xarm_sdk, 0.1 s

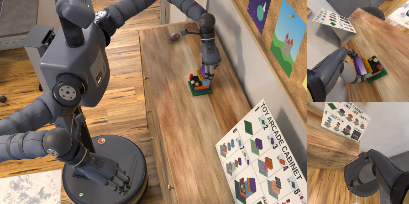R 338 -510 276, 0 0 -100, 100 0 0, 96, tips 15 -12 123, 21 106 124, 4 106 125, -13 107 122, -28 104 102. L 554 166 105, -1 0 -100, -37 93 1, 62, tips 14 -7 124, 23 -84 125, 6 -84 125, -10 -43 56, -22 -42 51. Base. Camera 606 -929 1187, -17 62 -77, 97 22 -4
right.set_servo_cartesian([337.6, -509.8, 276.3, -179.9, 0.0, 90.0])
right.set_gripper_position(850)
right.move_thumb(14.9, -12.0, 123.1)
right.move_index(21.1, 105.6, 124.2)
right.move_middle(3.9, 106.3, 125.3)
right.move_ring(-12.6, 106.7, 121.6)
right.move_little(-28.2, 104.4, 102.2)
left.set_servo_cartesian([554.3, 166.3, 104.7, 179.5, -0.6, -158.1])
left.set_gripper_position(546)
left.move_thumb(14.0, -7.5, 124.4)
left.move_index(23.2, -84.2, 125.4)
left.move_middle(6.1, -84.2, 124.9)
left.move_ring(-9.9, -43.3, 55.8)
left.move_little(-21.8, -41.9, 51.2)
base.move(0.0, 0.0, 0.0)

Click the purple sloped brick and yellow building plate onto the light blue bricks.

right.set_servo_cartesian([337.0, -509.2, 276.8, -180.0, 0.0, 90.0])
left.set_servo_cartesian([552.9, 166.8, 116.8, 179.7, -0.6, -158.1])
left.set_gripper_position(617)
left.move_thumb(14.1, -2.6, 123.5)
left.move_index(23.3, -90.3, 125.4)
left.move_middle(6.1, -90.3, 124.8)
left.move_ring(-10.0, -42.9, 56.6)
left.move_little(-21.1, -41.1, 52.2)
